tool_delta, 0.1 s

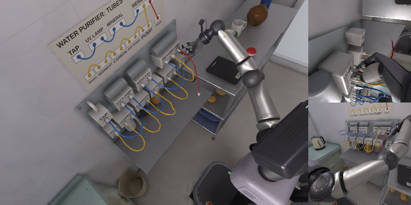R 47 646 704, -99 -1 -11, 1 99 -12, 2, tips 12 29 104, 13 50 105, 6 38 53, -9 36 47. Base. Camera 1786, -13 85 51, 99 15 0

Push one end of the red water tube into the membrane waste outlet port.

R506498504500500500498t505533482i508466479m500499501r500500501 B500500500
